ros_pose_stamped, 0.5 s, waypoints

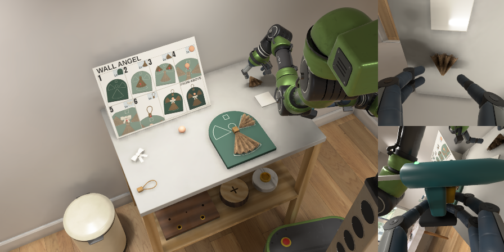R 389 43 143, 19 98 -11, 55 -19 -81, 35, tips 0 -29 146, 12 31 147, -12 15 147. L 676 177 61, 26 -3 -97, -15 99 -7, 61, tips 0 40 145, 12 -39 146, -12 -38 146. Base. Camera -508 627 1234, 63 -7 -77, -18 -98 -5
right_pose: {position: {x: 0.3890, y: 0.0430, z: 0.1431}, orientation: {x: -0.727, y: -0.155, z: -0.261, w: 0.615}}
right_gripper: {position: 0.0350}
right_thumb: {thumb_x: 0.0000, thumb_y: -0.0289, thumb_z: 0.1456}
right_index: {index_x: 0.0115, index_y: 0.0313, index_z: 0.1466}
right_middle: {middle_x: -0.0115, middle_y: 0.0151, middle_z: 0.1472}
left_pose: {position: {x: 0.6761, y: 0.1774, z: 0.0606}, orientation: {x: -0.080, y: 0.988, z: -0.026, w: 0.127}}
left_gripper: {position: 0.0612}
left_thumb: {thumb_x: 0.0000, thumb_y: 0.0397, thumb_z: 0.1452}
left_index: {index_x: 0.0115, index_y: -0.0388, index_z: 0.1465}
left_middle: {middle_x: -0.0115, middle_y: -0.0383, middle_z: 0.1460}
base: {forward: 0.0000, left: 0.0000, turn_left: 0.000}

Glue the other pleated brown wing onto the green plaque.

right_pose: {position: {x: 0.3885, y: 0.0431, z: 0.1437}, orientation: {x: -0.727, y: -0.156, z: -0.261, w: 0.615}}
right_gripper: {position: 0.0200}
right_thumb: {thumb_x: 0.0000, thumb_y: -0.0201, thumb_z: 0.1437}
right_index: {index_x: 0.0115, index_y: 0.0230, index_z: 0.1455}
right_middle: {middle_x: -0.0115, middle_y: 0.0049, middle_z: 0.1438}
left_pose: {position: {x: 0.6800, y: 0.1758, z: 0.0598}, orientation: {x: -0.090, y: 0.987, z: -0.027, w: 0.129}}
left_thumb: {thumb_x: 0.0000, thumb_y: 0.0400, thumb_z: 0.1452}
left_index: {index_x: 0.0115, index_y: -0.0386, index_z: 0.1465}
left_middle: {middle_x: -0.0115, middle_y: -0.0386, middle_z: 0.1460}
